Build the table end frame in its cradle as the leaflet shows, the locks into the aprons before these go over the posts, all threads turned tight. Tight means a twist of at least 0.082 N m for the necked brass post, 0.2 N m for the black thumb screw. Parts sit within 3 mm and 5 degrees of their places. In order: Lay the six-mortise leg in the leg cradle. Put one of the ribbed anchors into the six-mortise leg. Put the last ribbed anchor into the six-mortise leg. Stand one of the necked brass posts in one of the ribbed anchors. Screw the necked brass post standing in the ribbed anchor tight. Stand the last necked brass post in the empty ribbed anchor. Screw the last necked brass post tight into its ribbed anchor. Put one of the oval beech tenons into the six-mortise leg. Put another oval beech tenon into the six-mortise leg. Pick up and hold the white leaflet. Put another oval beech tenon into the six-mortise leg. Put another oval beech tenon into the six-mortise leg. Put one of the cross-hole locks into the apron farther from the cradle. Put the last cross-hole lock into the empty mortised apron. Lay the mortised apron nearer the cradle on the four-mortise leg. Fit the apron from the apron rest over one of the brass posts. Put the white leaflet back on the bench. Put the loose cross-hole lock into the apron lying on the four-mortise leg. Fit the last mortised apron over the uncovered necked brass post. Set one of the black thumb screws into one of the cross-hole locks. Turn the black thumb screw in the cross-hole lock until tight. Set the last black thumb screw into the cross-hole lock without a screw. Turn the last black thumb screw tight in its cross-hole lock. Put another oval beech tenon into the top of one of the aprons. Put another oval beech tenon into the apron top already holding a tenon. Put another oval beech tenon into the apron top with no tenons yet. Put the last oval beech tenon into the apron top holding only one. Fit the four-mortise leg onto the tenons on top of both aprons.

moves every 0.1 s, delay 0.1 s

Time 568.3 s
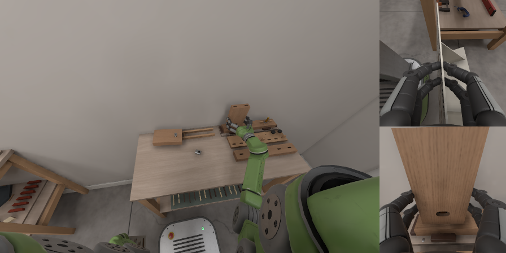C548 R575643393485516597599500515097t518443647i518556646m482556646r482443646e553631262 L420756200510571430401502488000t518503645i518491645m482491645r482504645e455647234

R500507499
hold
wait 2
R500500499
R500494499
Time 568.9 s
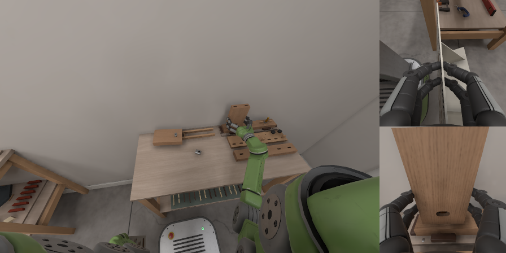C548 R576643394485516598599500515097t519443647i518556646m482556646r482443646e553632263 L421756201510571430401502488000t518503645i518491645m482491645r482504645e455647235

R500485499
R500477499
R500478498e500491500
R499484498
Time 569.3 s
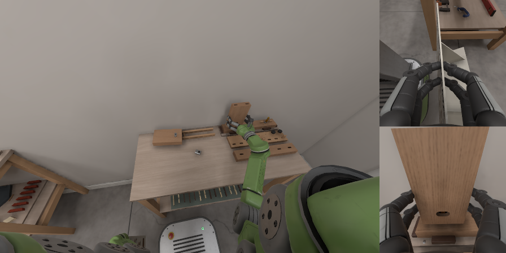C548 R575638393485517597599500515097t518443647i518556646m482556647r482443646e552630261 L420756200510571430401501488000t518503645i518491645m482491645r482504645e455647234

R499491498
hold
hold
hold
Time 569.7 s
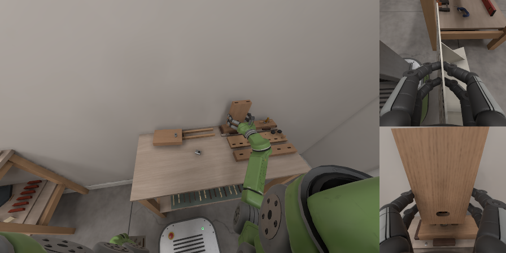C548 R575635393485517597599499515097t518443647i518556646m482556647r482443646e553629262 L421756200510571430401502488000t518503645i518491645m482491645r482504645e455647234

R502512500
R502524501
R502523500
R501510499
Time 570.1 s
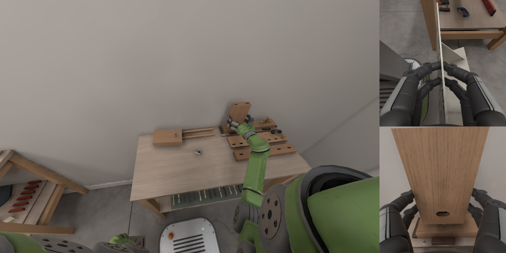C548 R576640393485517597599500516097t518443647i518556646m482556647r482443646e553630262 L421756200510571430401502488000t518503645i518491645m482491645r482504645e455647234

R500508498
R500510499
R501512500
R501514500
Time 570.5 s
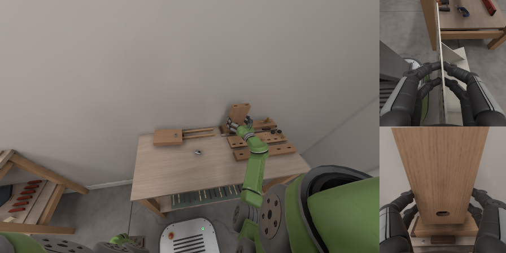C548 R576642394485516598599499515097t519443647i518556646m482556646r482443646e553631263 L421757201510571430401502488000t518503645i518491645m482491645r482504645e455647235

hold
hold
hold
R500508500
